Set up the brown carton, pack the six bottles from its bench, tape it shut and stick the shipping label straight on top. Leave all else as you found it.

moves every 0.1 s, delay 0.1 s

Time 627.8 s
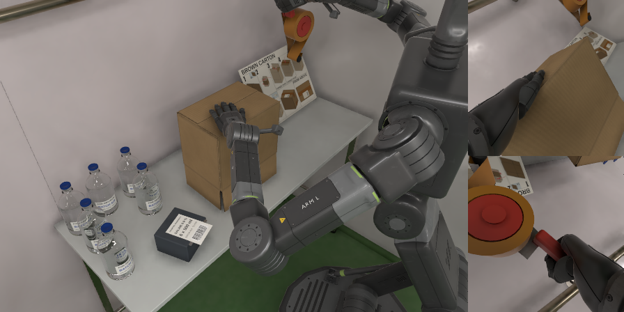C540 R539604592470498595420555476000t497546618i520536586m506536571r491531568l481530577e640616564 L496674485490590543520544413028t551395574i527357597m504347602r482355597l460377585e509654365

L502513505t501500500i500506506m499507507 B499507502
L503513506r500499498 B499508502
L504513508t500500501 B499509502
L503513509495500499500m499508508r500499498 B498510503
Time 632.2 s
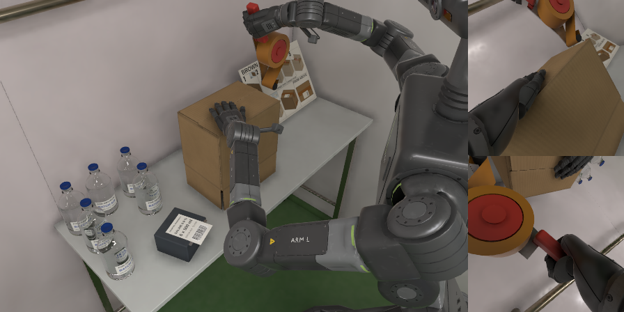C540 R512604540461498592423556469000t497546618i520536586m506536571r491531568l481530577e615616522 L497674486490589545521546414027t555396574i528358599m506350605r483355598l460377585e507656366

L500503498i498501501m498503503
Lm498502503
R500498498 L500499499500500500500m498502502
Li499501501m499502502
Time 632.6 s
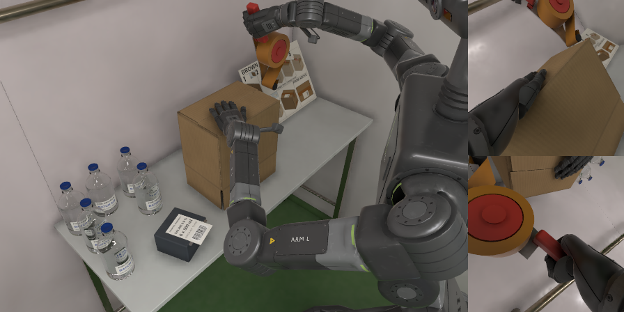C540 R512604540461498592423556469000t497546618i520536586m506536571r491531568l481530577e615616522 L497674486490589545521546414029t556396574i527357598m505348604r483355598l460377585e507656366

hold
hold
Lm499502502
hold
Lm499501502
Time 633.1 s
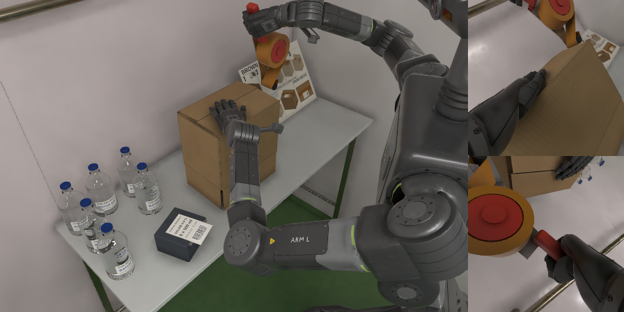C540 R511604540461498592423556469000t497546618i520536586m506536571r491531568l481530577e615616522 L497673487489588546521547414029t556396574i527356597m504347603r483355598l460377585e507657366

Li499502502
L500502497m500502502
L500502496m500501501 B500499500
L499502495m500501501 B501498499
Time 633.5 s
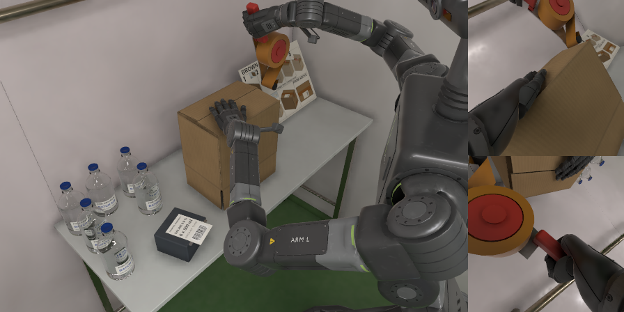C540 R511604540461498592423556469000t497546618i520536586m506536571r491531568l481530577e615616522 L497673486489588546521547414029t556396574i527357596m504347604r483355597l460377585e507657366

L499503495i499502503 B501497499
L498502495 B501497499
L498502494m500500499 B500497499
L499502494i500502502 B500497499
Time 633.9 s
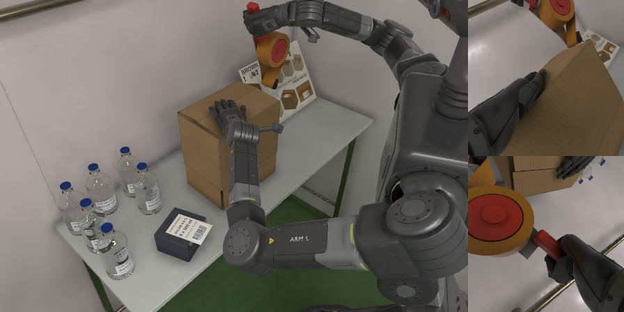C540 R512604541462498592423556469000t497546618i520536586m506536571r491531568l481530577e616616523 L496673487489588546521547414029t556396574i526357597m504348604r483355597l460377585e507657366

L499503493i501501501m499500499 B500496499
L499503493m499500498 B501496499
L498502493i501502502m499500498 B501496499
L498502492m499499497 B500496499
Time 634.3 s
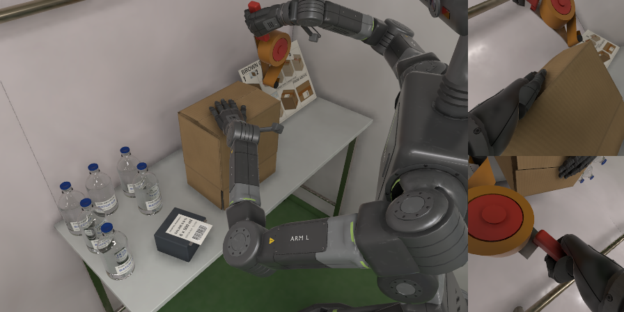C540 R513604543462498592423556469000t497546618i520536586m506536571r491531568l481530577e617616524 L497673487490588546520547414029t556396574i526357597m504348604r483355597l460377585e507657366

L497502492m500498496 B500495499
L498502491m499497495 B501494499
L498502492i500502502m499497494 B501494499
L498502492m499496493 B501494499
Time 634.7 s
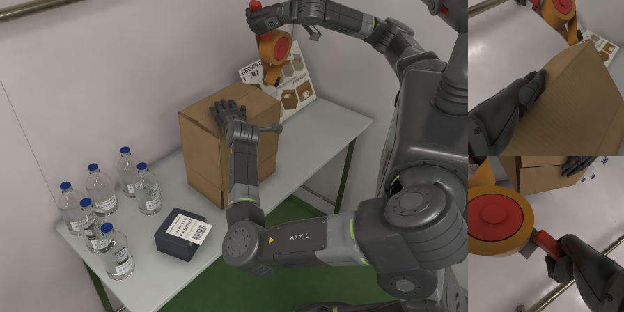C540 R514604546462498593423556469000t497546618i520536586m506536571r491531568l481530577e618616526 L496673487490588546520547414030t556396574i527356596m504346602r483355597l460377585e506657366

L498502491m500497493 B501495499
L498501490499499500500m500496492 B501495498
L497501490i500503504m500500499l500501501 B501494498
L497501489m501502504 B501493498
